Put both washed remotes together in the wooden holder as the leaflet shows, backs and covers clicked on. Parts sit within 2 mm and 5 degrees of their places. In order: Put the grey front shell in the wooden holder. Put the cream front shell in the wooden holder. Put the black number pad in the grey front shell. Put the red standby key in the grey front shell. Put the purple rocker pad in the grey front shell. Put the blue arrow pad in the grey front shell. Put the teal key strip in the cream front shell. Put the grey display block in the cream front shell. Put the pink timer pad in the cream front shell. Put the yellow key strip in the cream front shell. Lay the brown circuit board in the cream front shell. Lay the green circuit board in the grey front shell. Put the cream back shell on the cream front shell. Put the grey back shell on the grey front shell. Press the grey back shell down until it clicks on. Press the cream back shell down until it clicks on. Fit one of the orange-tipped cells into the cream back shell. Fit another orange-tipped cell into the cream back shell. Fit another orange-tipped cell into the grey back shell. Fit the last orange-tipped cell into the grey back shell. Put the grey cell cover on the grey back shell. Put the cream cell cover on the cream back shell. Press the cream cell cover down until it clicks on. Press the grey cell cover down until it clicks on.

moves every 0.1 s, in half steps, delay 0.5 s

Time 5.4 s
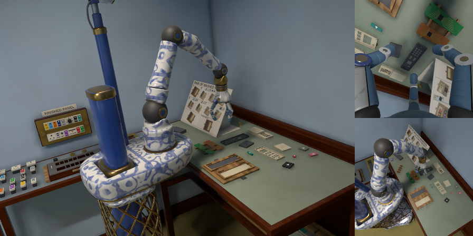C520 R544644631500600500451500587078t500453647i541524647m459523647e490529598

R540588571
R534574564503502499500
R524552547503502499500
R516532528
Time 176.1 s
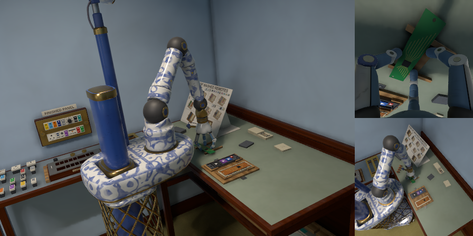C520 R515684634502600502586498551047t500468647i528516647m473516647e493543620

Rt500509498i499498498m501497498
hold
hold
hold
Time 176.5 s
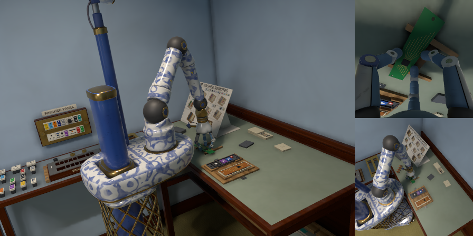C520 R515684634502600502586498551036t500467647i519512647m481512647e492543620

R500500500
hold
R500500500
R500498500
R500494500
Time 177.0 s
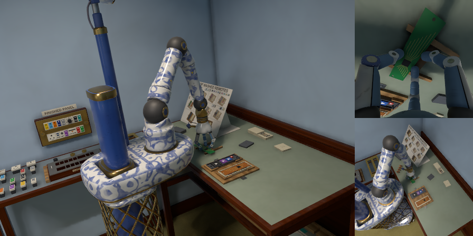C520 R515684634501600501586498551035t500470647i519514646m481514646e492543620

R500490500
R500484500
R500482500
R500482500
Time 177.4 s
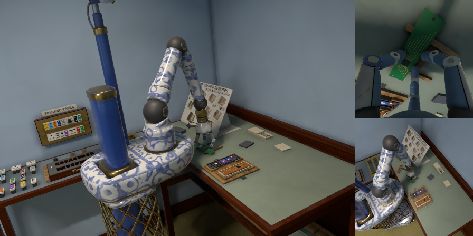C520 R515684634501600501586498551033t500473646i519513646m481513646e492543620

R500488500
hold
hold
R500500500
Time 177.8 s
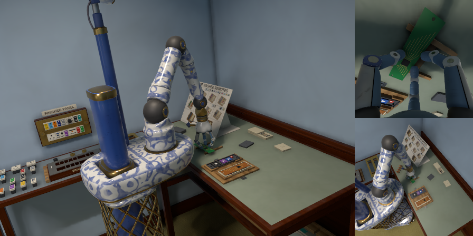C520 R515681634502600502586498551033t500473646i519513646m481513646e490541618

R500498500
R502490496500496500500
R504480491500488500500
R508472475498474499500
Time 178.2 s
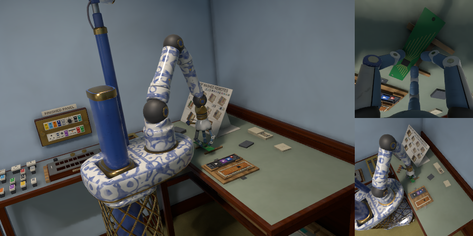C520 R515679634502600502586498551033t500473646i519513646m481513646e489540618

R514470460498458499500
R520476443497444501500
R527486431497434501500
R530494424497428501500
R529498421498426499500
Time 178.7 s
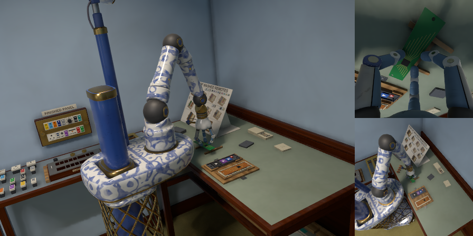C520 R516677633502600502583498556033t500473646i519513646m481513646e488537615

R528500423498426499500
R527500425497428501500
R530502424497428501500
R530506424497430501500
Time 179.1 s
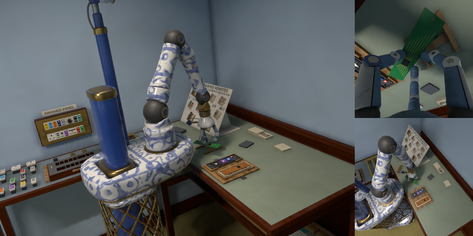C520 R520672620501600501552499585033t500473646i519513646m481513646e494533603

R525514430498438499500
R520520443498450499500
R514520462498466499500
R509516478498480499500
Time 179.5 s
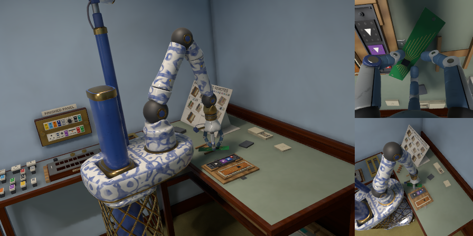C520 R526672604500600501501499600033t500473646i519513646m481513646e502532590

R504508491
R502502496
hold
hold
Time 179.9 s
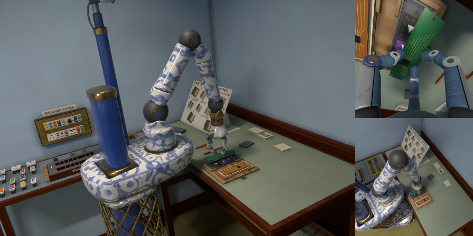C520 R531676590500600500460500592033t500473646i519513646m481513646e509535581

hold
R499504502
R501508503498500499500
R501510503
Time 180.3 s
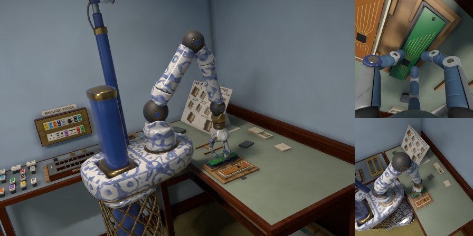C520 R532677588500600500455501589033t500473646i519513646m481513646e511535581

R498510504496502498500
R499506502
R499504502
hold
R500502500
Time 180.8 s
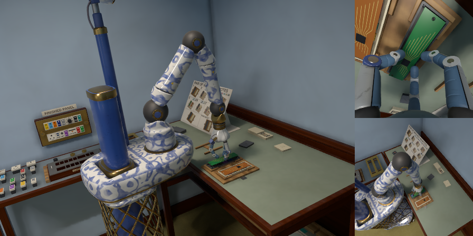C520 R532678588501600499455501589033t500473646i519513646m481513646e512537583

R502502501
R502502501
R500502500
R500502500
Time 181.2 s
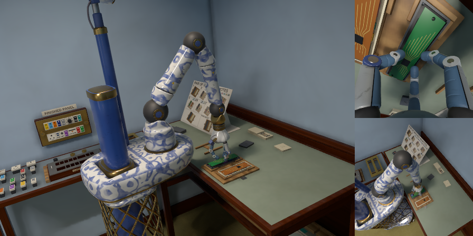C520 R532680589501600498456503590033t500473646i519513646m481513646e512537585

R500502500t500502499i501499500m500499500
Rt500500499i504501501m496501501
Rt500498500i506502501m494502501
Ri506502501m493502501
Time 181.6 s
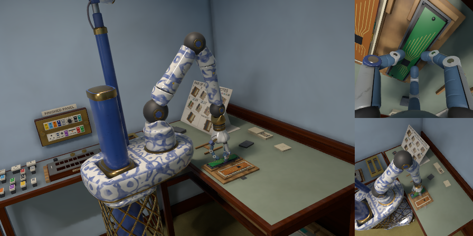C520 R532680589501600497456503590033t500473646i519513645m481513646e513538585

Ri506502501m494502501
Ri505502501m495502501
hold
hold
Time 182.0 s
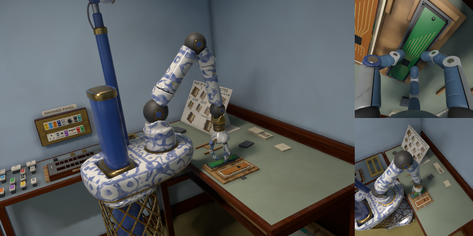C520 R532681589501600498456503590034t500472646i520513646m480513646e513538585

R500488500i503501501m497501501
R501474503500506500500t500496501i506503501m494503501
R508462512502520501500t500491500i508504500m492504500
R516458524502536501500t500486500i510506499m490506499
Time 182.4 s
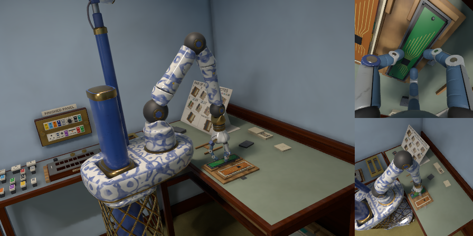C520 R532680589501600498456503590042t500471646i525515646m475515646e513538585

R529468540500556500500t500486499i510507499m490507499e474490526
R540482556501572498500t500490500e487504547
R546494565503578499500e499514554
R549498564503580499500i502501500m498501500e504520554
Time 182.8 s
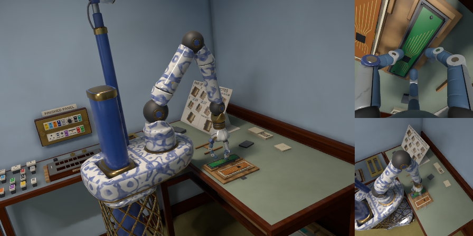C520 R533676590501600498462502592053t500467647i531517647m469517647e509535583

R546500565501580498500
R546500565501578498500
R546498565503578499500
R548498566503580499500
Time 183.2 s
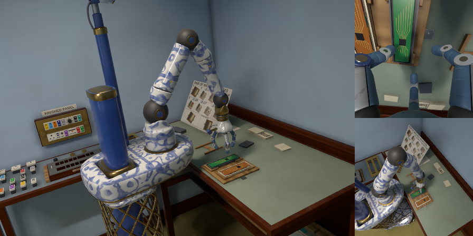C520 R541671601501600498509502600077t500453647i540523646m460523646e505535591

R548500566501580498500
R548500566501580498500
R546500565503580499500
R546500565503578499500
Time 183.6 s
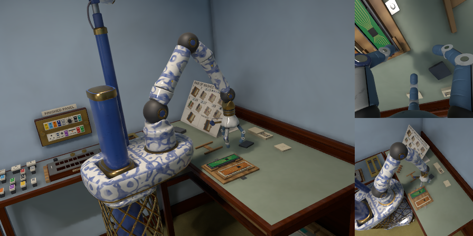C520 R550671614500600498562501578078t500453647i541524646m459524646e506540603

R544500560501572498500
R538500553501566498500
R528500538501548498500
R517498522501530498500
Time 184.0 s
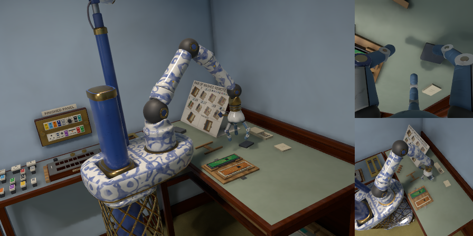C520 R561671628499600499595501531078t500453647i541524646m459524646e506548615

R507498509
R501500503503504499500
hold
R501500498500500500500
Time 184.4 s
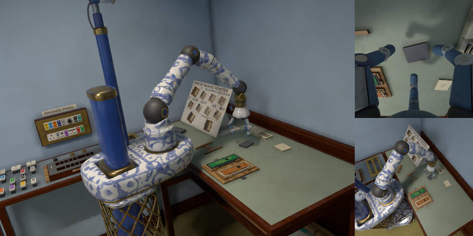C520 R568671639499600499599500485078t500453647i541524646m459524646e507557623

hold
hold
B501500500
B506500500
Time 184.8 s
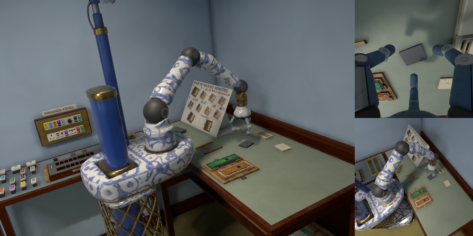C520 R569671641500600500598500479078t500453647i541524646m459524646e507557623

B515499500
B524498500
B529498500
B528498500
B521499500
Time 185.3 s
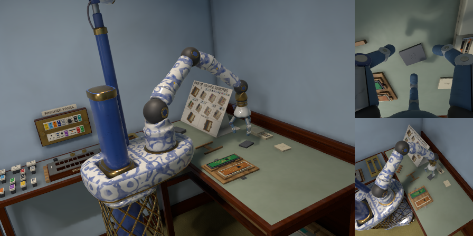C520 R570671641500600499598500479078t500453647i541524646m459524646e508557624

R498498499 B511499500
hold
hold
hold
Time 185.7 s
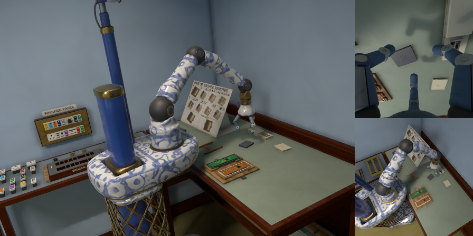C520 R579671646500600499598500479078t500453647i541524646m459524646e517557629

hold
hold
hold
R503498508500508500500
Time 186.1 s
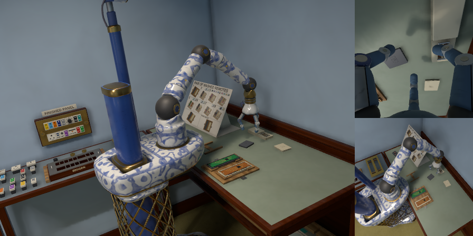C520 R582671648500600499598500479078t500453647i541524646m459524646e520557631

R508498516500520500500
R515498532500540500500
R521498548500558500500
R526498561501570498500
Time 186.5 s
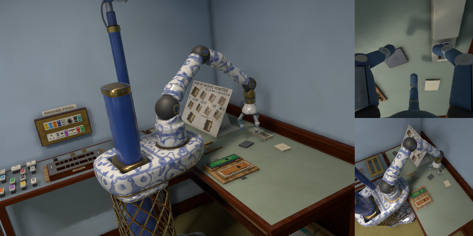C520 R582671648500600499598500479078t500453647i541524646m459524646e519557631

R529500566501574498500
R527506565503570499500
R525512558503562499500
R519514543503544499500
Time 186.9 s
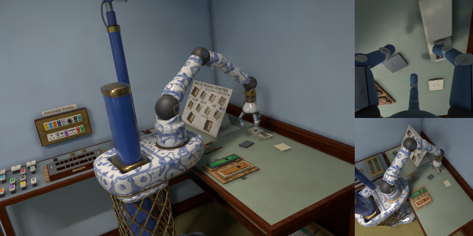C520 R585671654499600499589500453078t500453647i541524646m459524646e519562635

R511514526500526500500
R506508511500512500500
hold
hold
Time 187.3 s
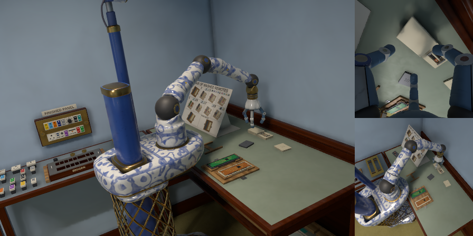C520 R590672667500600500555500417078t500453647i541524646m459524646e521574640

hold
R500512500
R500526500501498498500
R501542498
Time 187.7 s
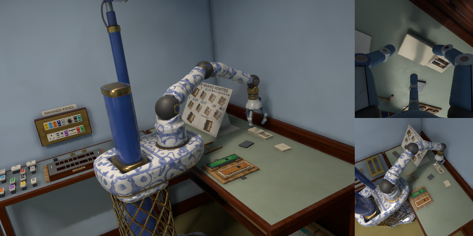C520 R592674671499600499544500410078t500453647i541524646m459524646e523579641

R501552498
R501546498
R500530500
R500514500503500499500
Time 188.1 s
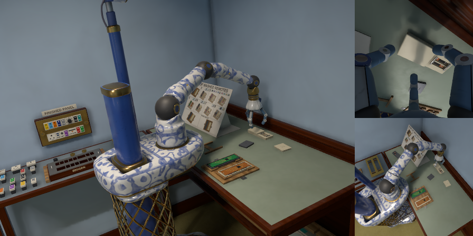C520 R592677671500600500545500411078t500453647i541524646m459524646e523580641

hold
hold
Rt500503500i498498500m502498500
Rt500509500i493496500m507496500
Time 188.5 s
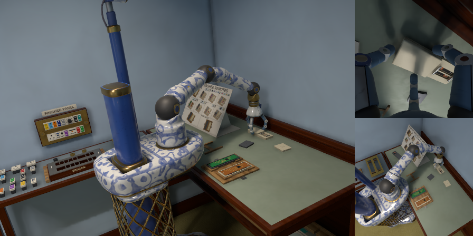C520 R592686671500600500545500411078t500453647i541524646m459524646e524586642

Rt500505500i496498500m504498500
Rt500504499i494497499m506497499
Rt500507498i490494498m510494498
Rt500510498i488493497m512493497
hold
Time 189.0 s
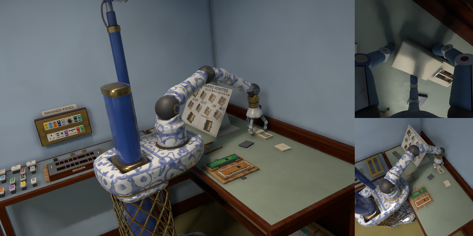C520 R592686671501600501545501411076t500454647i540523646m460523646e524586642

Rt500508499i489494498
Rm511494498
R500498500
R500496500
R500494500
R500494500
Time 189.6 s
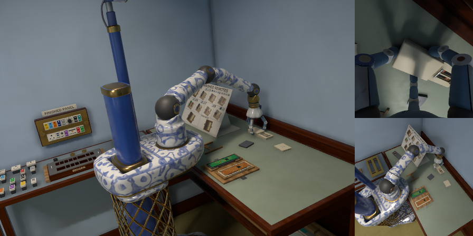C520 R592686671501600501545501411064t500460646i535520646m465520646e524586642

R500488500
R500482500
R498480499
R498480499
hold
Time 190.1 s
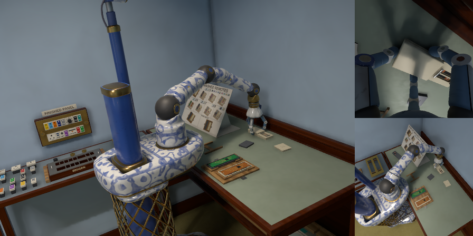C520 R592686671501600501545501411064t500460646i535520646m465520646e524585641

hold
R500498500
hold
hold
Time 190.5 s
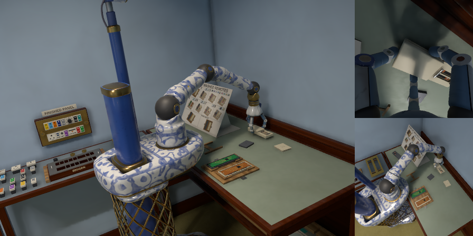C520 R592682671501600501545501411064t500460646i535520646m465520646e524582641

hold
R499486497500504500500
R496472490500508500500
R488460467500520500500e478458501
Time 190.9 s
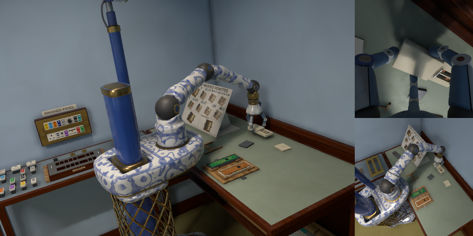C520 R592681671501600501545500411064t500460646i535520646m465520646e523582641

R477456441499532502500
R464466409499544502500
R455484384497552501500
R450496371497556501500i488495497m511495497
R449498368497556501500
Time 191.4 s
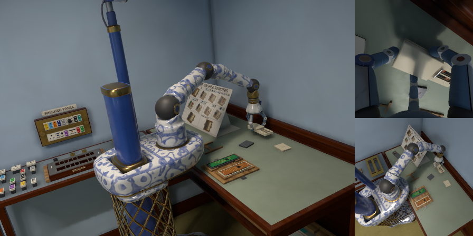C520 R591678669501600501541501409064t500460646i535520646m465520646e521577641

R447500367499556502500
R447500367497554501500e490458472
R449500368497554501500e497466471
R449500368497556501500e505470467
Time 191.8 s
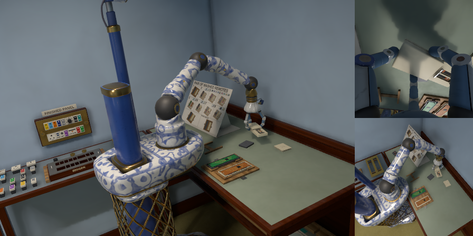C520 R584672649501600501510501400064t500460646i535520646m465520646e514562638

R449500368497556501500e514472462
R449500368497556501500e520476458
R451502369497554501500e527482455
R451504373498554499500e533488451
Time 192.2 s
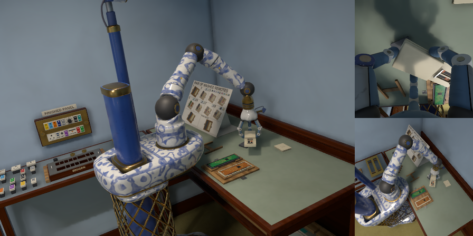C520 R573672621501600500470501405063t500461646i534520646m465520646e513552631

R459510390498550499500e538498455
R467518413499542502500e540508462
R478522443499530502500e534516475
R486518466497520501500
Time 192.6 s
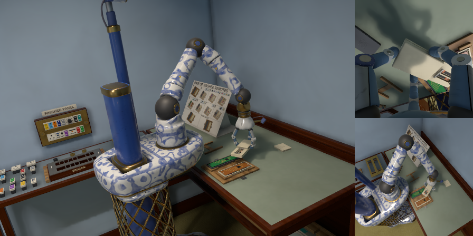C520 R562671594501600499435500424063t500461646i534520646m465520646e517546621

R493510486
hold
hold
hold
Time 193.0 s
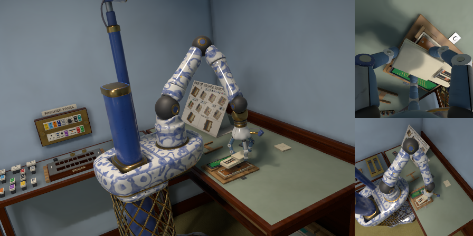C520 R554674572501600499413501450063t500461646i534520646m465520646e525547613

R501500498
R502506496m512496497
R500508496500498500500
R500510496
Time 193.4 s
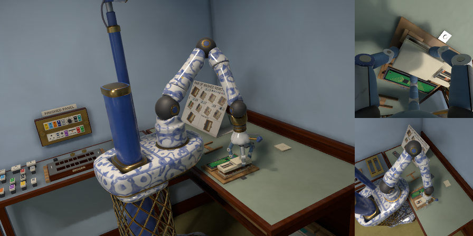C520 R553676570501600498410500456063t500461646i534520646m465520646e526548613

R499508497500498500500
R501506498
R500504500
R498502499
hold
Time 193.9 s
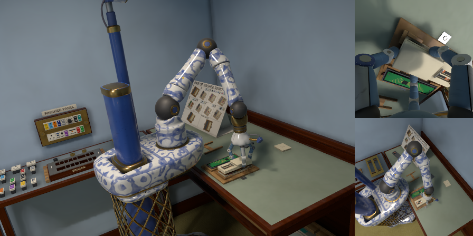C520 R553678569501600498411500455063t500461646i535520646m465520646e528549612

R497500501
R499502502
R500504500
Rt500503499i494497499m506497499
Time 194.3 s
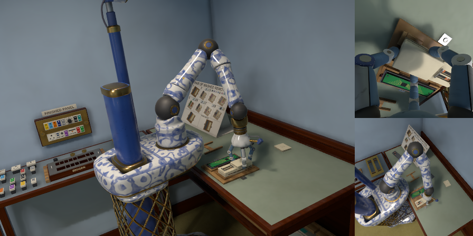C520 R553679569501600498411500454063t500461646i535520646m465520646e528549612

Rt500501500i499500500m500500501
R500500500t500499500i501501500m499501500
Rt500499500i501501500m499501500
Rt500498500i502501500m499501500
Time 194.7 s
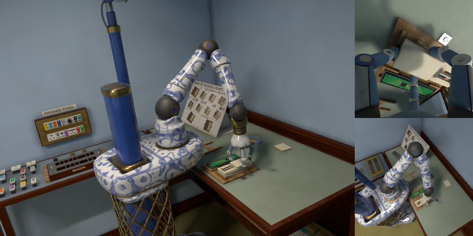C520 R553679569501600498411500454063t500461646i535520646m465520646e529550611

Rt500498500m499501500
hold
hold
Rt500499500
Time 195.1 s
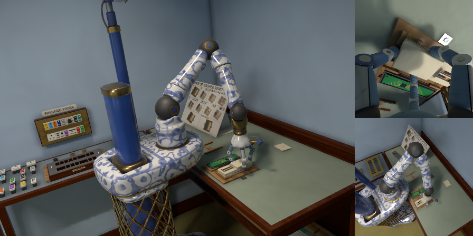C520 R553680569501600498411500454067t500460646i536521646m464521647e529550611

Rt500499500
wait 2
R500486500
R499470502501498498500t500498500i502501500m499501500
R494450510501490498500
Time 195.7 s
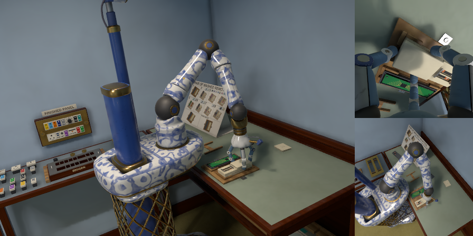C520 R553680569501600498411500454070t500457646i537522646m463522647e529550611

R486438522500482500500
R469448554499474502500m499500500
R453466587501466503500
R442484608501464503500
R437496614499464502500e413478533
